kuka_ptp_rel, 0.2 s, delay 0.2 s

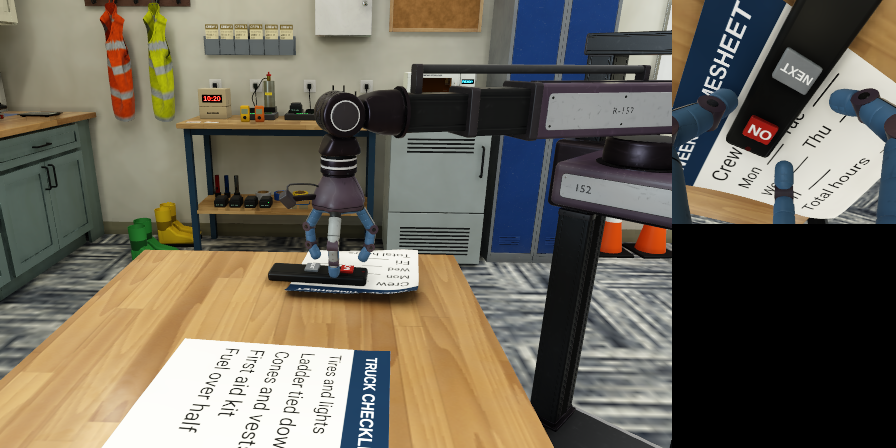R joints 28 91 89 0 -90 113, 598 -291 936, 0 0 -100, -77 -64 0, 80, tips 0 -48 146, 41 24 146, -41 24 146. Torso joints 702. Camera 1148 289 1260, -65 -69 -31, -73 68 1

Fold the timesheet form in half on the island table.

GRIP(80.1)
SET_torso({t1 -0.8})
